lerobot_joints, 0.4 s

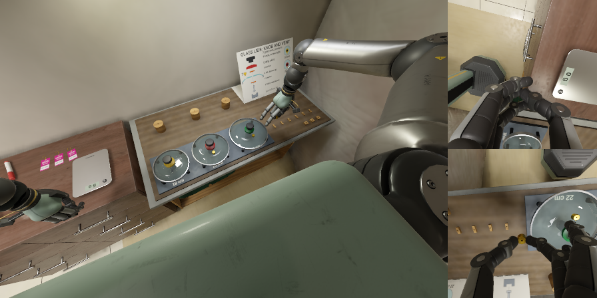R joints 102 65 -121 86 -69 7 17, 510 -488 158, 1 2 -100, -7 100 2, 11, tips 0 -16 145, 23 78 145, 0 13 146, -23 78 145. L joints 104 79 -120 113 -74 -4 -45, 406 443 156, 0 0 -100, 98 20 0, 0, tips 0 5 140, 23 7 141, 0 -6 147, -23 7 141. Torso joints 823. Base. Camera 115 -26 736, 47 -20 -86, -38 -92 0
{"right_j1.pos": 101.9, "right_j2.pos": 65.1, "right_j3.pos": -120.8, "right_j4.pos": 86.1, "right_j5.pos": -69.4, "right_j6.pos": 7.1, "right_j7.pos": 16.9, "right_grip.pos": 9, "right_thumb_x.pos": 0.0, "right_thumb_y.pos": -15.8, "right_thumb_z.pos": 144.9, "right_index_x.pos": 23.0, "right_index_y.pos": 77.7, "right_index_z.pos": 145.2, "right_middle_x.pos": 0.0, "right_middle_y.pos": 12.9, "right_middle_z.pos": 145.7, "right_ring_x.pos": -23.0, "right_ring_y.pos": 77.9, "right_ring_z.pos": 145.1, "left_j1.pos": 104.1, "left_j2.pos": 78.6, "left_j3.pos": -120.3, "left_j4.pos": 112.7, "left_j5.pos": -73.7, "left_j6.pos": -3.8, "left_j7.pos": -45.4, "left_grip.pos": 0, "left_thumb_x.pos": 0.0, "left_thumb_y.pos": 4.9, "left_thumb_z.pos": 139.7, "left_index_x.pos": 23.0, "left_index_y.pos": 7.1, "left_index_z.pos": 141.1, "left_middle_x.pos": 0.0, "left_middle_y.pos": -6.1, "left_middle_z.pos": 146.8, "left_ring_x.pos": -23.0, "left_ring_y.pos": 7.1, "left_ring_z.pos": 141.0, "t1.pos": 822.7, "forward.pos": 0.0, "left.pos": 0.0, "turn_left.pos": 0.0}

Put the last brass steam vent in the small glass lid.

{"right_j1.pos": 101.9, "right_j2.pos": 60.9, "right_j3.pos": -118.8, "right_j4.pos": 99.0, "right_j5.pos": -69.8, "right_j6.pos": 3.5, "right_j7.pos": 33.3, "right_grip.pos": 0, "right_thumb_x.pos": 0.0, "right_thumb_y.pos": -8.5, "right_thumb_z.pos": 142.5, "right_index_x.pos": 23.0, "right_index_y.pos": 78.2, "right_index_z.pos": 145.1, "right_middle_x.pos": 0.0, "right_middle_y.pos": 1.2, "right_middle_z.pos": 140.9, "right_ring_x.pos": -23.0, "right_ring_y.pos": 77.8, "right_ring_z.pos": 145.2, "left_j1.pos": 104.2, "left_j2.pos": 78.6, "left_j3.pos": -120.3, "left_j4.pos": 112.7, "left_j5.pos": -73.8, "left_j6.pos": -3.8, "left_j7.pos": -45.4, "left_grip.pos": 1, "left_thumb_x.pos": 0.0, "left_thumb_y.pos": 12.8, "left_thumb_z.pos": 142.7, "left_index_x.pos": 23.0, "left_index_y.pos": -2.1, "left_index_z.pos": 145.2, "left_middle_x.pos": 0.0, "left_middle_y.pos": -5.0, "left_middle_z.pos": 146.8, "left_ring_x.pos": -23.0, "left_ring_y.pos": -2.2, "left_ring_z.pos": 145.1, "t1.pos": 822.1, "forward.pos": 0.0, "left.pos": -0.2, "turn_left.pos": 0.0}
